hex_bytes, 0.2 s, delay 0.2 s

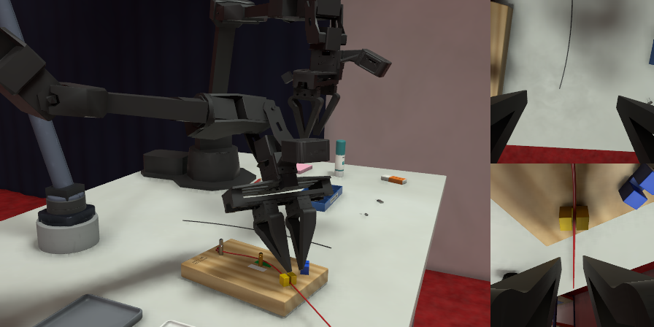R 67 268 570, 22 85 -48, 90 2 44, 16. L 116 139 804, -4 100 1, 43 1 90, 66. Camera 334, 0 24 97, 100 -1 0

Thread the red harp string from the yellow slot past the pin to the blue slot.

7D88008C67FE7E9826C1B800800800800800800000
